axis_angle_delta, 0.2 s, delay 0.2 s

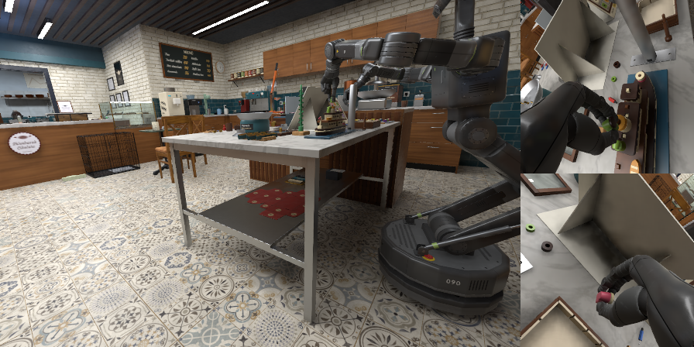R 482 -332 954, 0 0 -100, 100 0 0, 9, tips 15 35 124, 24 59 125, 6 59 125, -10 43 56, -22 42 51. L 542 106 976, -1 1 -100, -31 95 1, 9, tips 15 -32 124, 25 -55 126, 6 -58 125, -10 -43 56, -22 -42 51. Base. Camera 404 1300 934, 40 -88 -27, -91 -40 -4

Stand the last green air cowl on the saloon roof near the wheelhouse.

right position: 0.0 0.0 0.0; gripper: 0.0; thumb: 0.3 1.2 -0.4; index: -0.2 -0.9 -0.3; middle: 0.0 -0.3 -0.1; ring: 0.0 -0.1 0.0; little: 0.1 0.0 0.0
left position: -0.5 -2.3 0.0; rotation: -0.01 0.01 1.00 28.1; gripper: 0.0; thumb: 0.3 -1.3 -0.4; index: -0.3 0.9 -0.3; middle: 0.0 0.5 -0.2; ring: 0.0 0.0 0.0; little: 0.0 0.0 0.0
base: 0.0 0.0 0.0
